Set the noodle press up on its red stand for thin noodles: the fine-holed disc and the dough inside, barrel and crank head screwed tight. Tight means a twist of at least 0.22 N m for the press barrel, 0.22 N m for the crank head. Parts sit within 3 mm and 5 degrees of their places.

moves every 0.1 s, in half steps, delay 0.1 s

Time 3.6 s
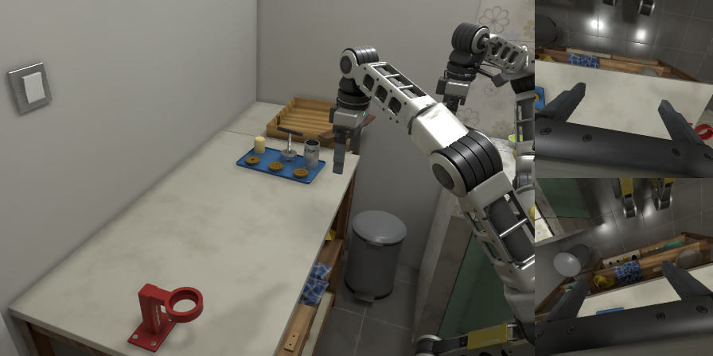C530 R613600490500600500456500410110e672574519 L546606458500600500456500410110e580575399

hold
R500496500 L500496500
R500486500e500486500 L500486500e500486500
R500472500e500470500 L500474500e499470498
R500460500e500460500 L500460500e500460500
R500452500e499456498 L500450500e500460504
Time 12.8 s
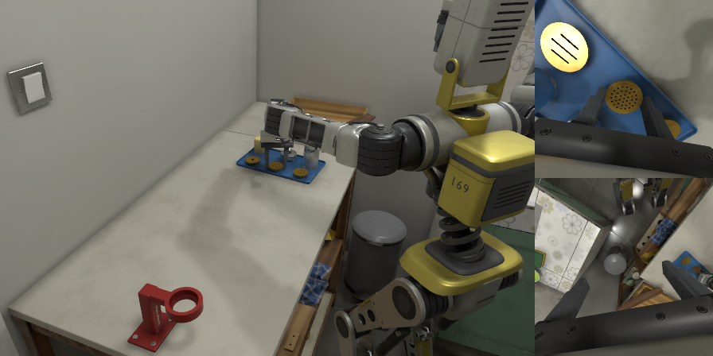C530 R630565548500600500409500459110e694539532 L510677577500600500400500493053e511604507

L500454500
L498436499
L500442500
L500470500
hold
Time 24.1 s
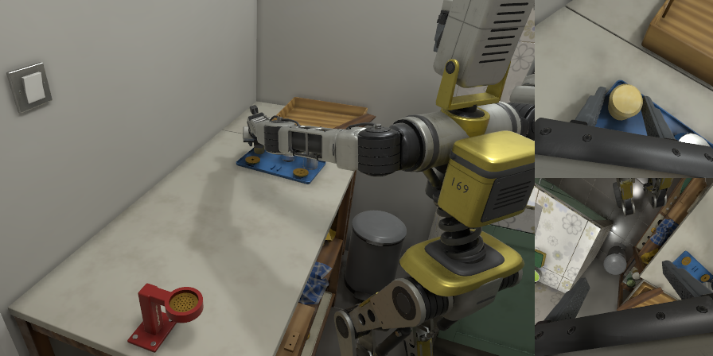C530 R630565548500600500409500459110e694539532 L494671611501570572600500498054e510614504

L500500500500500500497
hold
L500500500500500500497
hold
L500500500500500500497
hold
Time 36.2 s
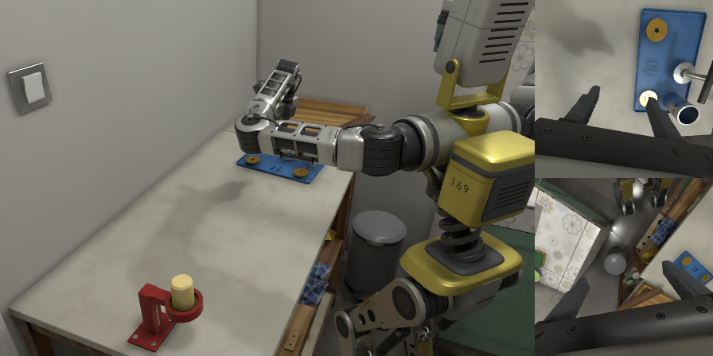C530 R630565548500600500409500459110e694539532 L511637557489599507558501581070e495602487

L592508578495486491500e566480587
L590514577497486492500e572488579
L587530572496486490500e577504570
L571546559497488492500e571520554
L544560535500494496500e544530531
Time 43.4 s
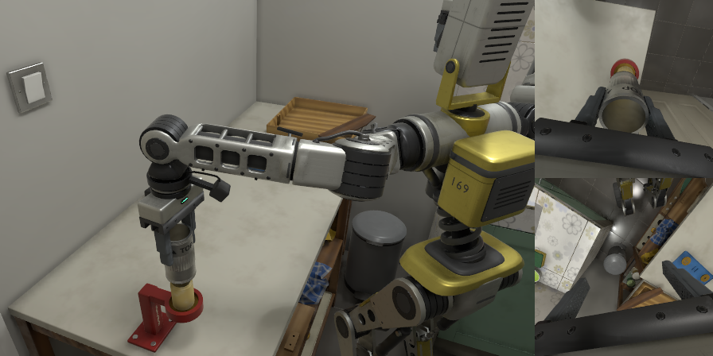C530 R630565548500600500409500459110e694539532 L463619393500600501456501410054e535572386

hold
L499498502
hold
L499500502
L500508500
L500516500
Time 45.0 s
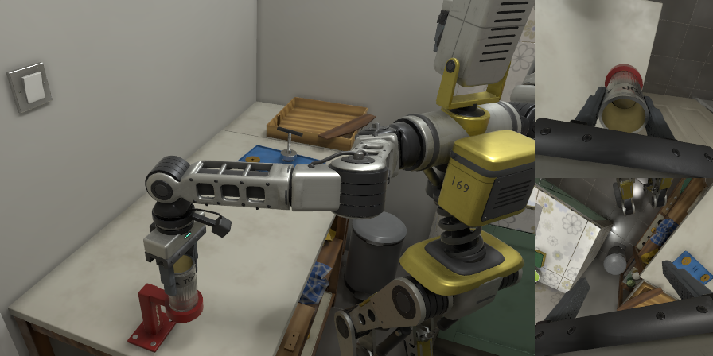C530 R630565548500600500409500459110e694539532 L463636392500600500456500410054e535578384

hold
L499506502500546500500
L499506502500592500500e501516496
L499506502500608500500
L499506502500610500500
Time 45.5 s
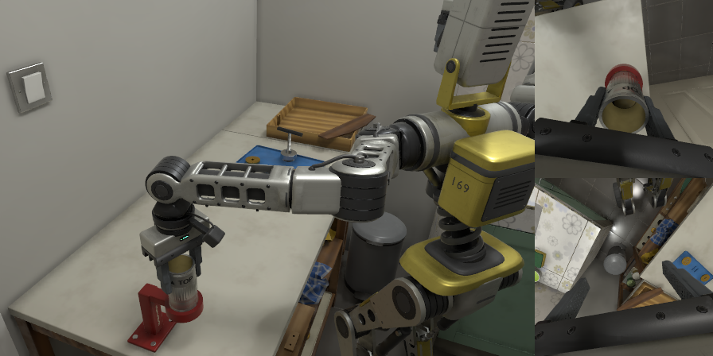C530 R630565548500600500409500459110e694539532 L463636392500600500430500429054e535579384

L499506502500612500500e500518496
L499506502500612500500
L499504502500612500500
L499504502500612500500e499516497
L499504502500612500500
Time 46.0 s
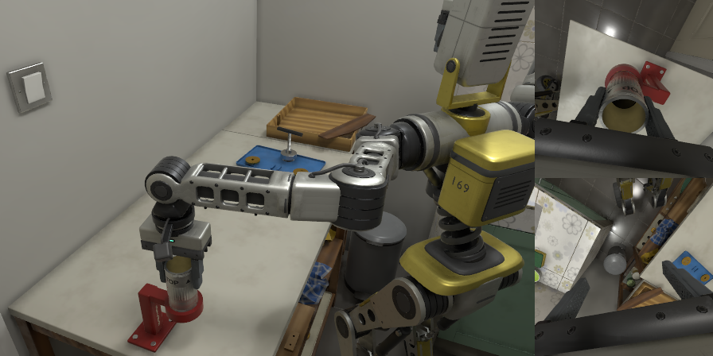C530 R630565548500600500409500459110e694539532 L463637392500600500406500533054e534582383

L501504503500610500500
L502504501500610500500e503514497
L502504501500612500500
L502504501500612500500
L502504501500612500500e501512498
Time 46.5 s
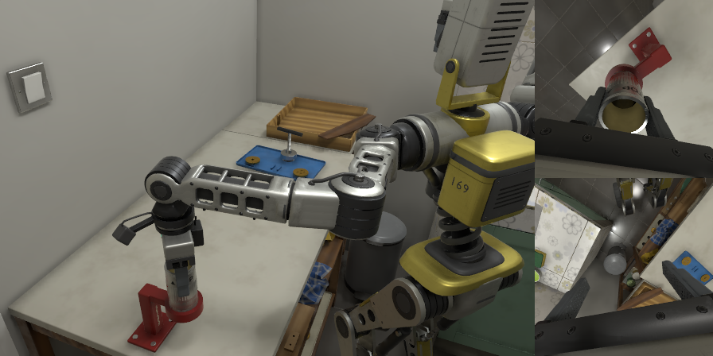C530 R630565548500600500409500459110e694539532 L463637393500600500480500598054e534586383

L502504501500612500500
L500504500500612500500
L500504500500610500500e501512498
L500504500500610500500
L500504500500612500500
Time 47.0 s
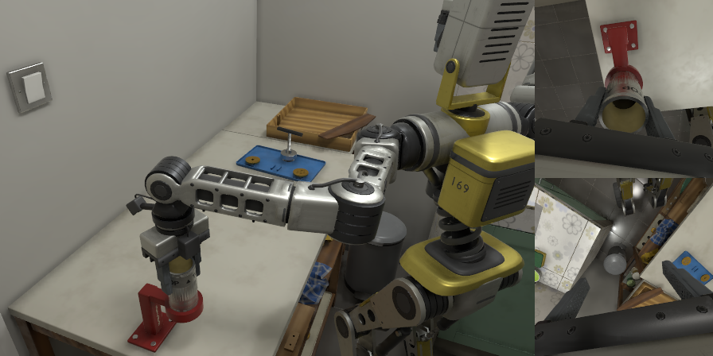C530 R630565548500600500409500459110e694539532 L463637393500600500573500568054e534588383

L500504500500612500500e503506499
L500502500500612500500
L500502500500610500500e498510499
L500502500500610500500
L500502500500610500500
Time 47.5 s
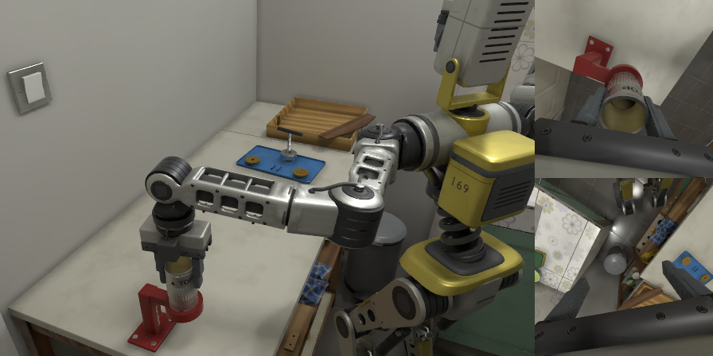C530 R630565548500600500409500459110e694539532 L463637393500600500596500472054e534589383

L500502500500610500500e503506499
L500502500500610500500
L500502500500610500500
L500502500500604500500e496508500
L500502500500564500500
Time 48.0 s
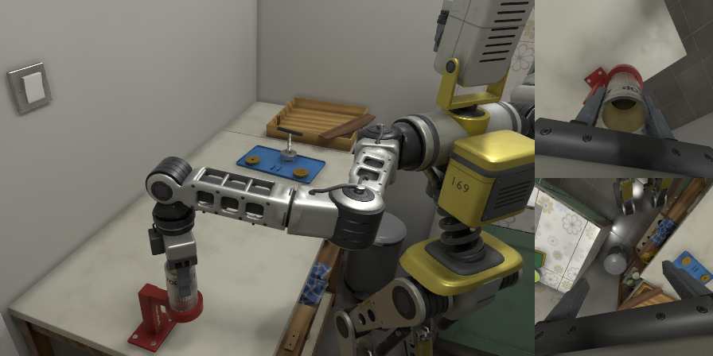C530 R630565548500600500409500459110e694539532 L463637393500600500526500403054e534590382

L500504500500522500510
L499506502500504500509
L499508502500492500500
L497508501500454500500
L497508501500412500500
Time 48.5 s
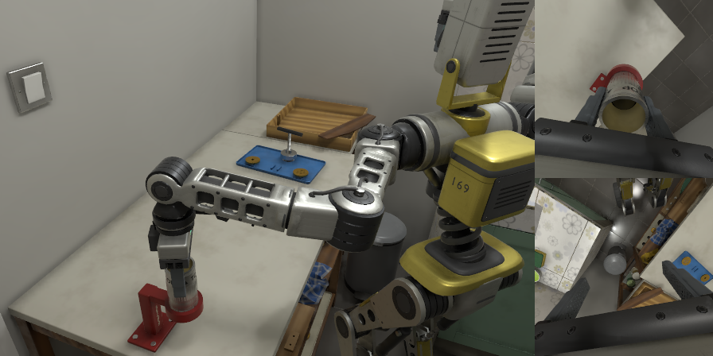C530 R630565548500600500409500459110e694539532 L463637393500600500513500401054e534591382

L500508500500390500500e503500499
L500502500500388500500e500500500
L500498500500388500500
L500498500500388500500e500498500
L500500500500388500500
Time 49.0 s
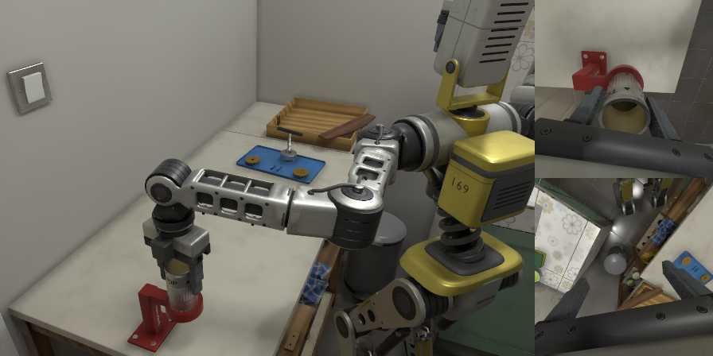C530 R630565548500600500409500459110e694539532 L463638393500600500591500458063e534590383

L500502500500390500500
L500500500500390500500e504496500
L501500498500388500500
L500500500500388500500e500500500
L500500500500388500500
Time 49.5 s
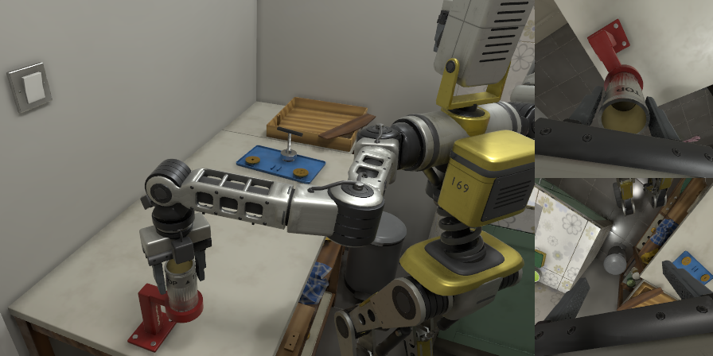C530 R630565548500600500409500459110e694539532 L463638393500600500582500557063e534589383

L499500502500390500500
L500500500500390500500e502490501
L501500498500388500500
L500500500500388500500e500496500
L500500500500388500500
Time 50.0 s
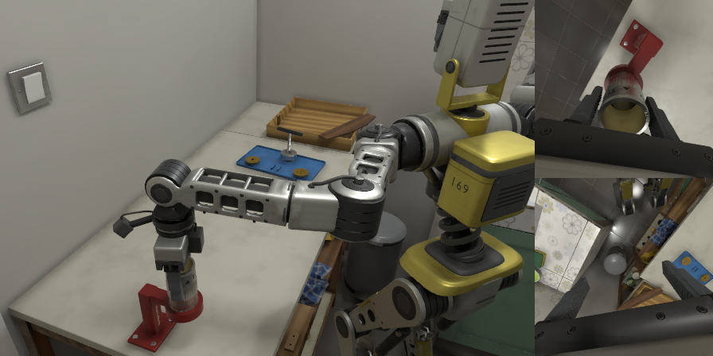C530 R630565548500600500409500459110e694539532 L463638393500600500492500600063e534587383

L500500500500390500500
L500500500498390499500e499494502
L500500500498388499500
L499500502500388500500
L500500500500396500500e502492501
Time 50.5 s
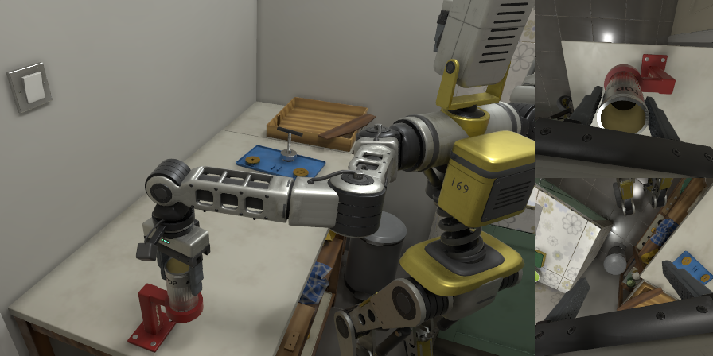C530 R630565548500600500409500459110e694539532 L463638393500600500410500543063e534585383

L500500500500436500500
L500500500500478500500
L500500500500496500500
L500500500500500500484
hold
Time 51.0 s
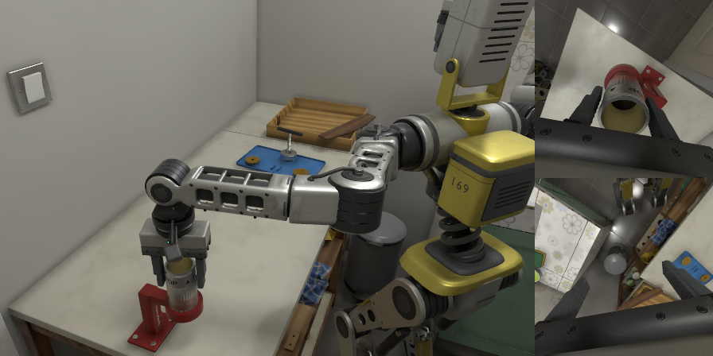C530 R630565548500600500409500459110e694539532 L463638393500600500400500505063e534584383

hold
hold
L500500500500508500500
L500500500500546500492
L500500500500588500500
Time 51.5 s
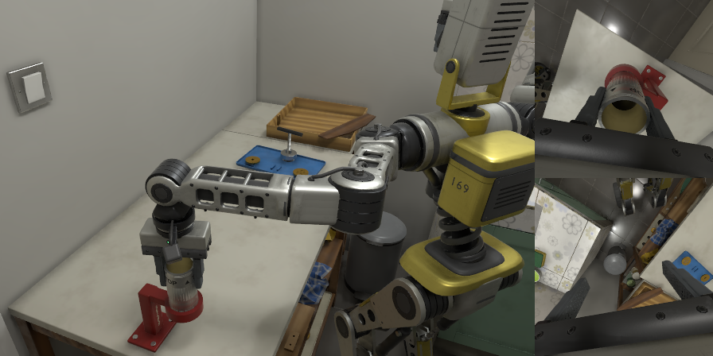C530 R630565548500600500409500459110e694539532 L463638393500600500401500512054e534584383

L498500499500608500500e501512498
L498500499500610500500
L498500499500610500500
L498500499500612500500e501512498
L498500499500612500500
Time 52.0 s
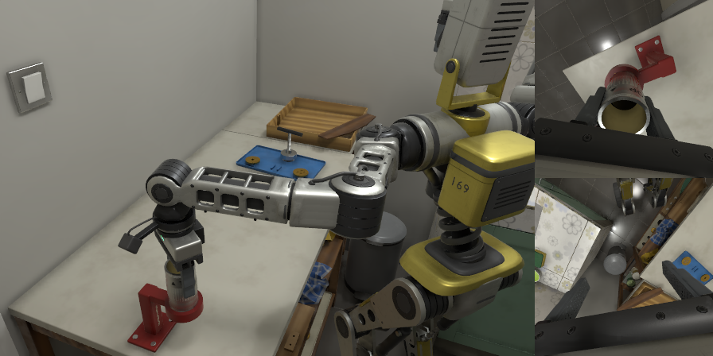C530 R630565548500600500409500459110e694539532 L463638393500600500456500590054e534585383

L497498501500612500500
L497498501500612500500e496510500
L497498501500612500500
L497498501500612500500
L497498501500612500500e496508500
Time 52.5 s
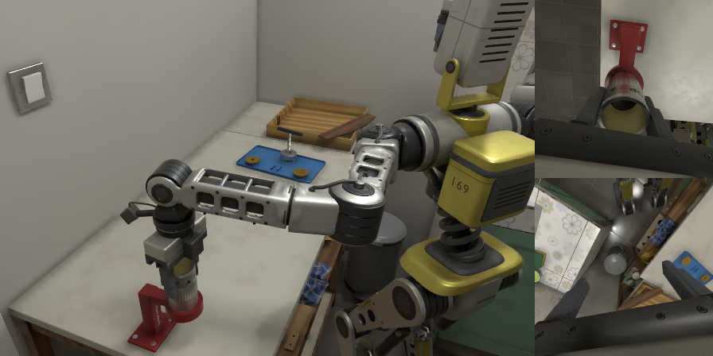C530 R630565548500600500409500459110e694539532 L463638392500600500556500583054e534588382

L499498502500610500500
L499498502500610500500
L499498502500612500500e496508500
L499498502500612500500
L499498502500612500500
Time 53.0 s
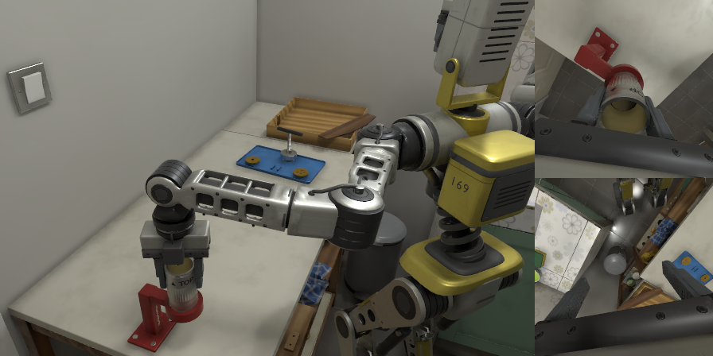C530 R630565548500600500409500459110e694539532 L463638392500600500600500494054e534590382

L499498502500612500500
L499498502500612500500e500506500
L499498502500612500500
L501498503500610500500e496506500
L501498503500604500500
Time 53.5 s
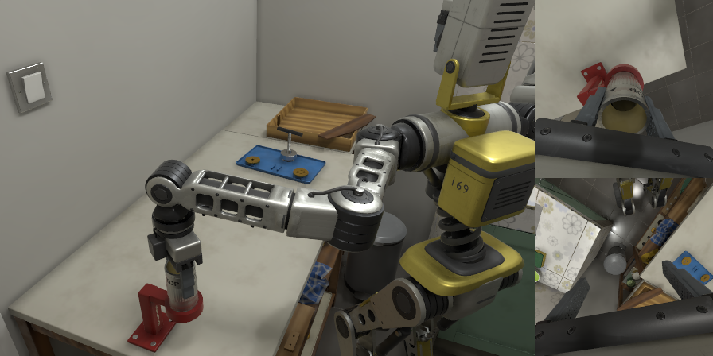C530 R630565548500600500409500459110e694539532 L463638392500600500545500411054e534591382

L501496503500566500500
hold
hold
L502496501500500500500
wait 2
L502496501500500500510
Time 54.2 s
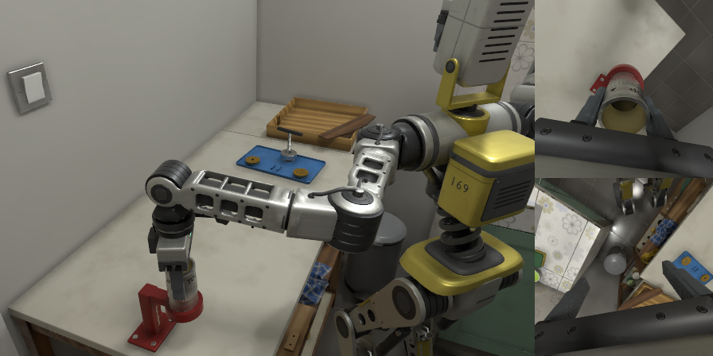C530 R630565548500600500409500459110e694539532 L463638393500600500507500400054e534591382

hold
hold
hold
L498502499500474500500
L500502500500430500500e500502500
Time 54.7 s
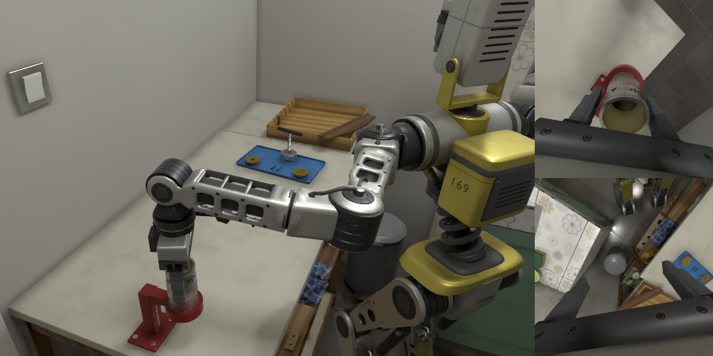C530 R630565548500600500409500459110e694539532 L463638393500600500509500400064e534591382

L500500500500400500500
L500500500500390500500e500500500
L500500500500388500500
L500500500500388500500
L500500500500388500500e500500500
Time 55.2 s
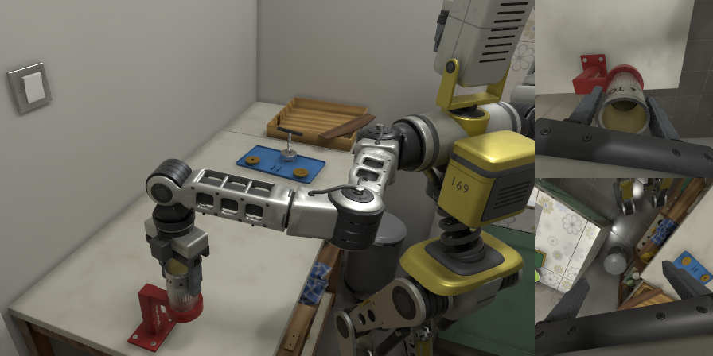C530 R630565548500600500409500459110e694539532 L463638393500600500586500449064e534590382

L500500500500388500500
L500500500500390500500
L500500500500390500500e497496501
L500500500500388500500
L500500500500388500500
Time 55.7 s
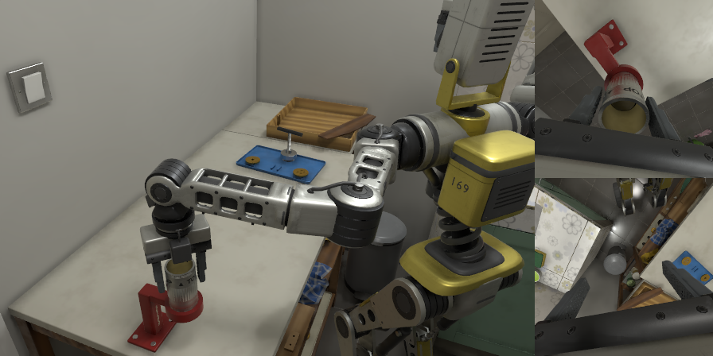C530 R630565548500600500409500459110e694539532 L463638393500600500588500548064e534589383

L500500500500388500500e504494500
L500500500499390502500
L500500500500390500500e504494500
L500500500500388500500
L500500500500388500500e500498500
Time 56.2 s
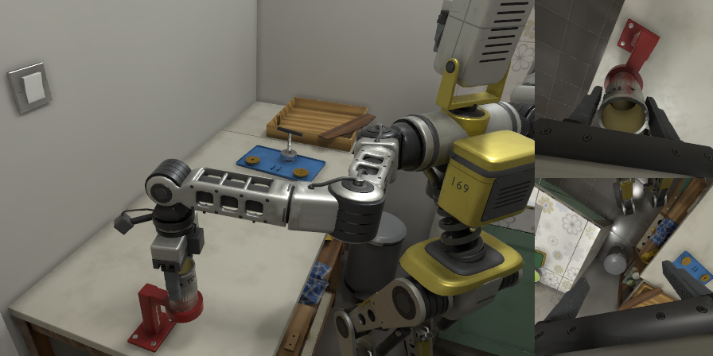C530 R630565548500600500409500459110e694539532 L463638393500600500502500600064e534587383

L500500500500390500500
L500500500500390500500
L500500500500388500500e502492501
L500498500500388500500
L500500500500388500500
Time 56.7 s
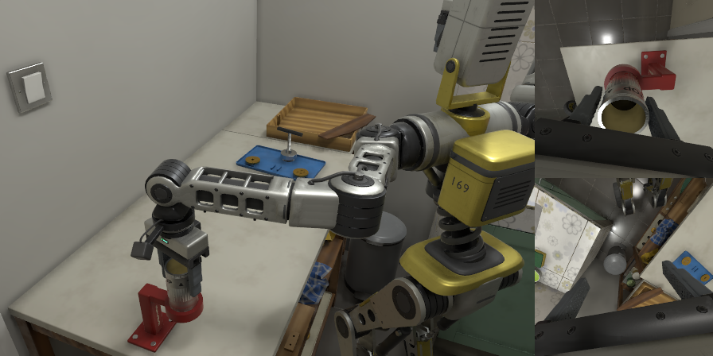C530 R630565548500600500409500459110e694539532 L463638393500600500415500552064e534585383

L500500500500414500500e502494501
L500500500500458500500
hold
hold
L500500500500502500483
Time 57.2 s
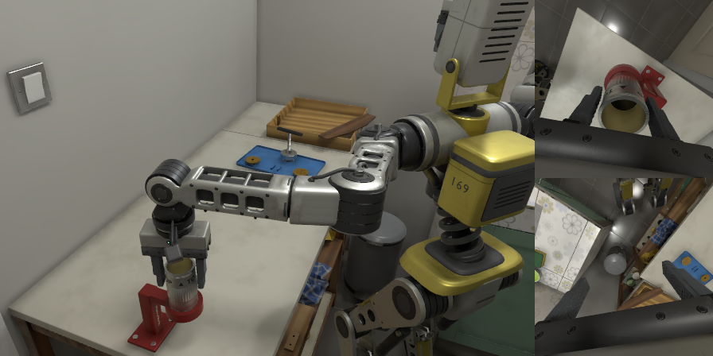C530 R630565548500600500409500459110e694539532 L463638393500600500400500505064e534584383

hold
L500500500500500500500
hold
L500500500500524500492
L500500500500570500500
L500500500500600500500e496514499
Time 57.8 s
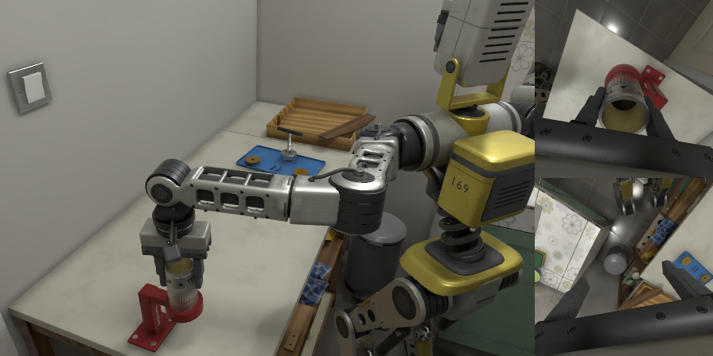C530 R630565548500600500409500459110e694539532 L463638393500600500401500512054e534584383

L500500500500610500500
L498500499500612500500
L498500499500612500500
L498500499500610500500e498512499
L497500501500610500500
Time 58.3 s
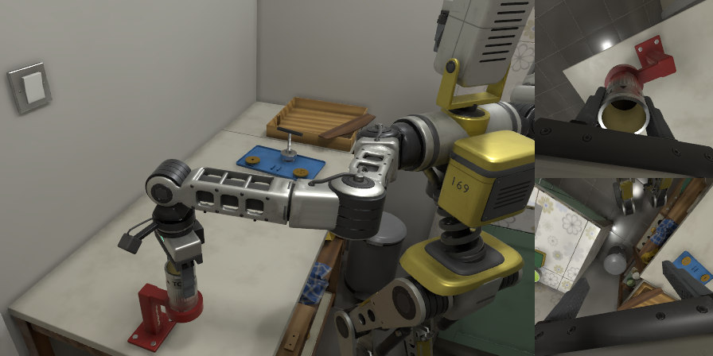C530 R630565548500600500409500459110e694539532 L463638393500600500456500590054e534586383

L497498501500612500500
L497498501500612500500e496508500
L497498501500612500500
L499498502500612500500
L499498502500612500500e496506500
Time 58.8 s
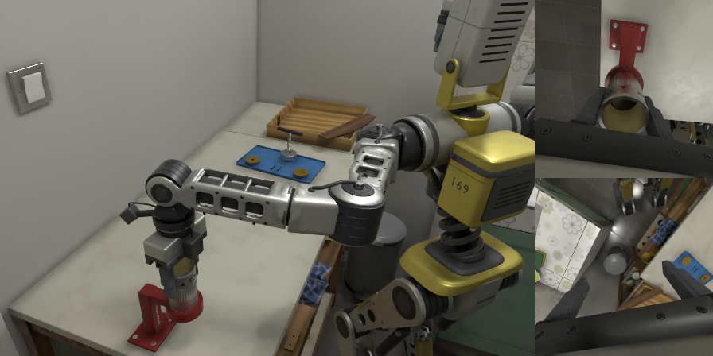C530 R630565548500600500409500459110e694539532 L463638392500600500556500583054e534588383

L499498502500612500500
L499498502500612500500
L499498502500610500500e496506500
L499498502500610500500
L499498502500612500500
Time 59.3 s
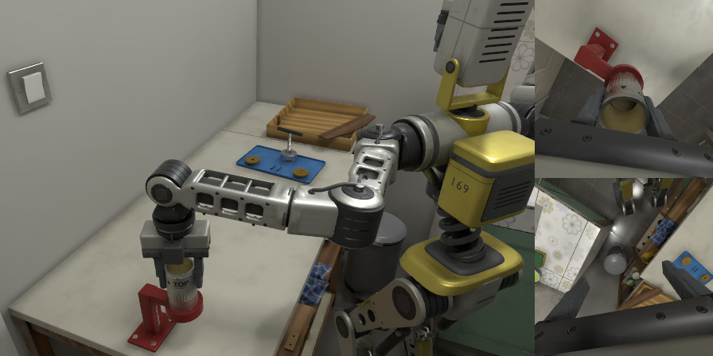C530 R630565548500600500409500459110e694539532 L463638392500600500600500494054e534590382

L499498502500612500500e496508500
L499498502501612498500
L499498502501612498500
L499498502500612500500e497500501
L499496502500586500500
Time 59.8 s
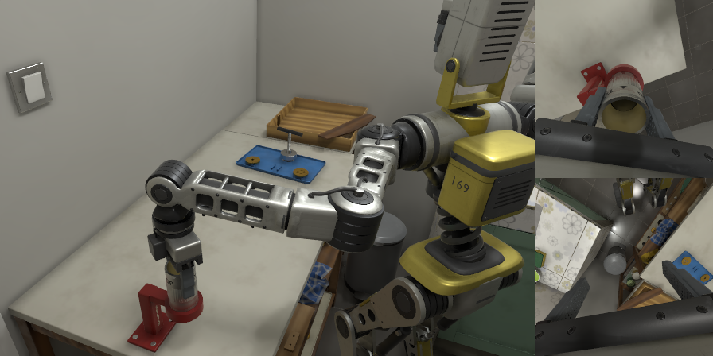C530 R630565548500600500409500459110e694539532 L463638392500600500545500411054e534591382

L499496502500542500500
L500496500500512500510
L500496500500500500509
hold
hold
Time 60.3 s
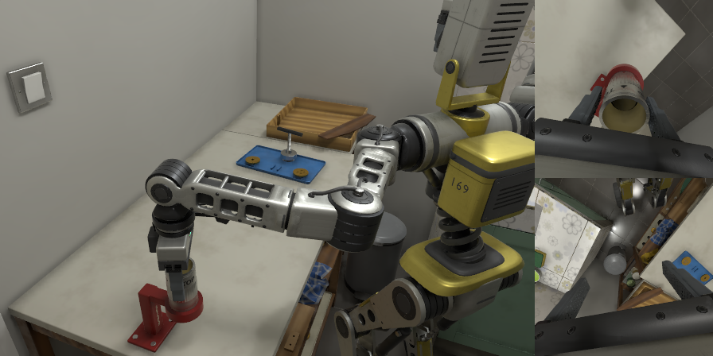C530 R630565548500600500409500459110e694539532 L463638393500600500507500400063e534591382

L500502500500476500500
L500502500500432500500e496504500
L502500501500400500500
L500500500500390500500
L500500500500388500500e500498500
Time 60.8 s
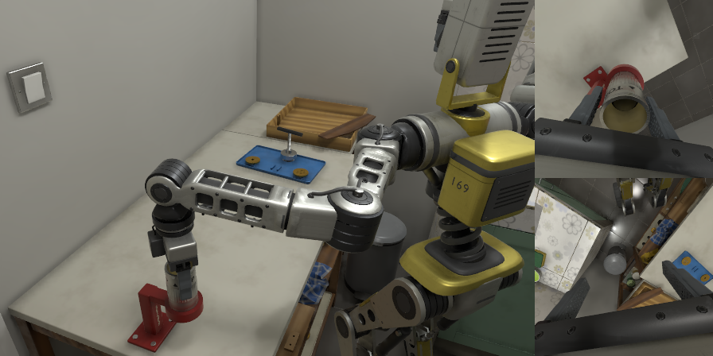C530 R630565548500600500409500459110e694539532 L463638393500600500549500413063e534591382

L500500500500388500500
L500500500500390500500
L500500500500390500500e500500500
L500500500500390500500
L500500500500388500500
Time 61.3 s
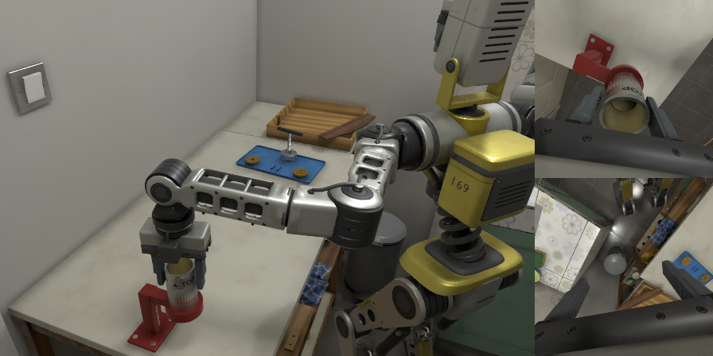C530 R630565548500600500409500459110e694539532 L463638393500600500600500498063e534590383

L500500500500388500500e502492501
L501500498500390500500
L500500500500390500500e504496500
L500500500500388500500
L500500500500388500500e500498500
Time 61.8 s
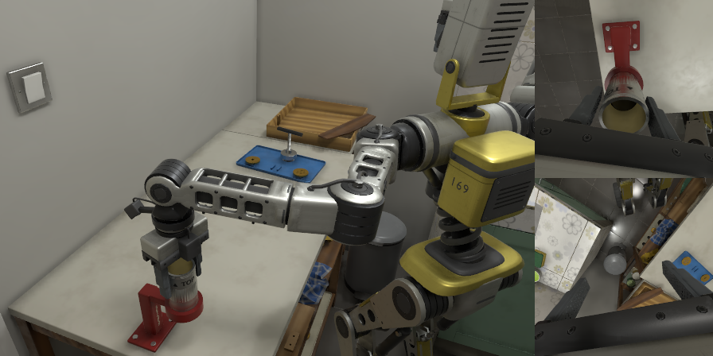C530 R630565548500600500409500459110e694539532 L463638393500600500553500585063e534588383

L500500500500390500500
L500500500500390500500
L500500500498390499500e502494501
L500500500500388500500
L499500502500388500500
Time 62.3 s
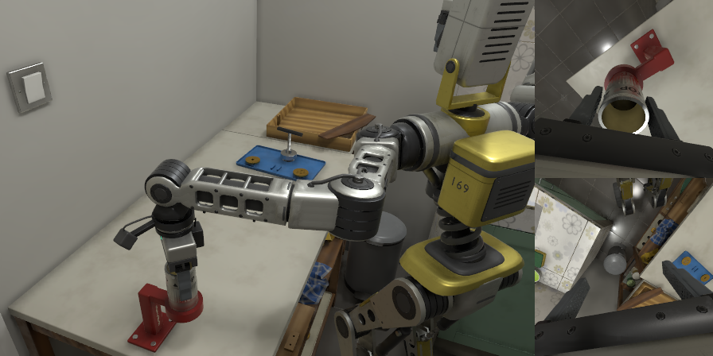C530 R630565548500600500409500459110e694539532 L463638393500600500453500588063e534586383

L500500500500390500500e502492501
L500500500500390500500
L500500500500414500500
L500498500500458500500
hold
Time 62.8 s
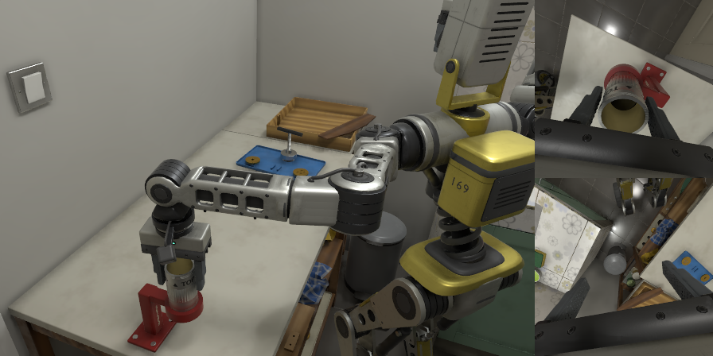C530 R630565548500600500409500459110e694539532 L463638393500600500401500511063e534584383

hold
L501500498500500500476
hold
hold
hold
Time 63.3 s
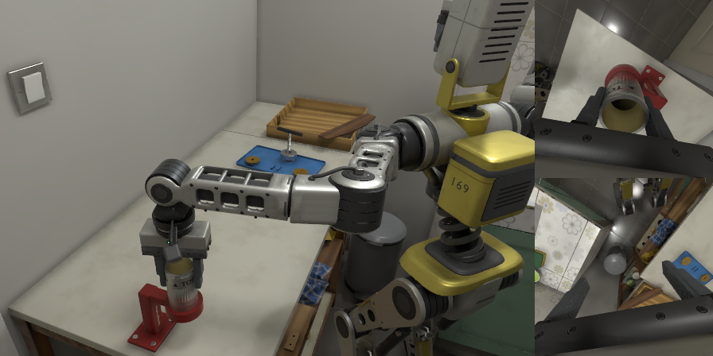C530 R630565548500600500409500459110e694539532 L463638393500600500400500506053e534583383

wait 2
L500500500500546500500e501510498
L500500500500592500500
L500500500500610500500
L499500502500612500500e498510499
L499500502500612500500
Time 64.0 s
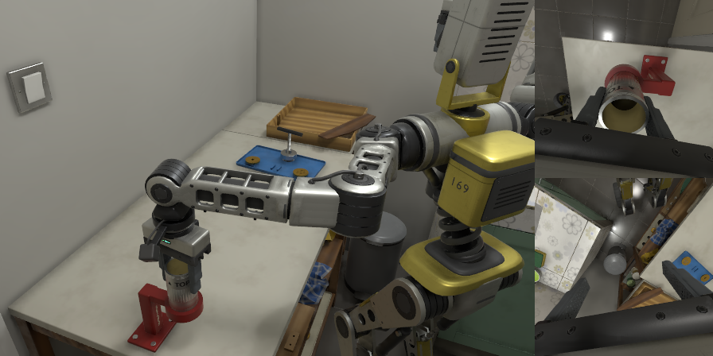C530 R630565548500600500409500459110e694539532 L463638393500600500418500557053e534585383

L499500502500610500500e498510499
L500500500500610500500
L500500500500612500500e498510499
L499500502500612500500
L499500502500610500500
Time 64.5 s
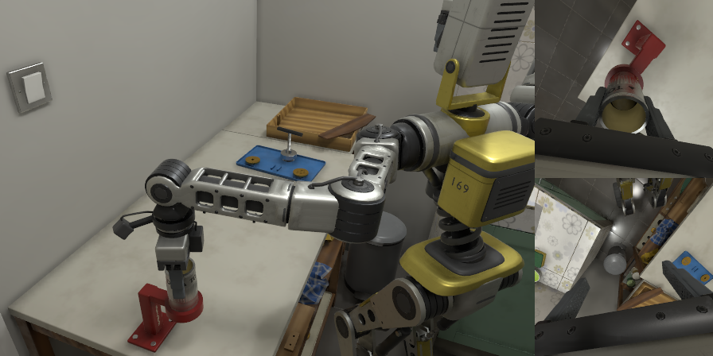C530 R630565548500600500409500459110e694539532 L463638393500600500508500600053e534588383

L499500502500610500500e498508499
L499500502500612500500
L499500502500612500500
L499500502500612500500e496508500
L499500502500612500500
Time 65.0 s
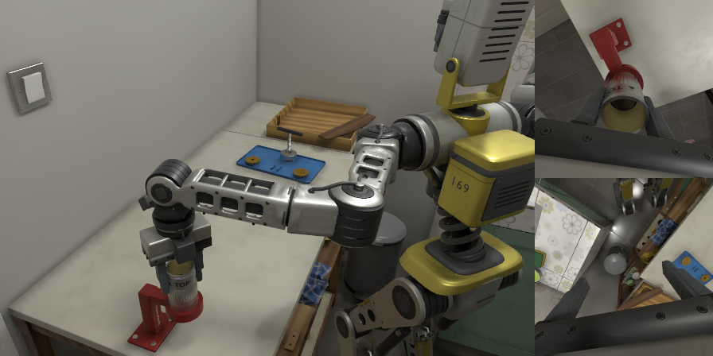C530 R630565548500600500409500459110e694539532 L463638392500600500590500544053e534589382

L499498502500612500500
L499498502500610500500e496508500
L499498502501610498500
L499498502501612498500
L499498502501612498500
